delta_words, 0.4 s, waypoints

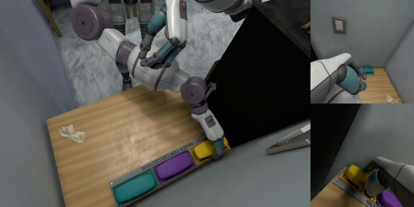R 265 695 167, 10 98 -18, 47 -21 -86, 56, tips 22 53 149, 31 131 153, 5 128 155. L -3 357 308, -58 78 -24, -52 -13 85, 5, tips 21 -45 153, 34 -70 154, 9 -71 154. Base. Camera 743, 6 90 43, 100 -6 0

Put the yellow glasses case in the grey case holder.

R left 1 down 10 tipaway 0 close 15t501513494i500494502m501492501 L away 1t500501500m500500500 B500500500
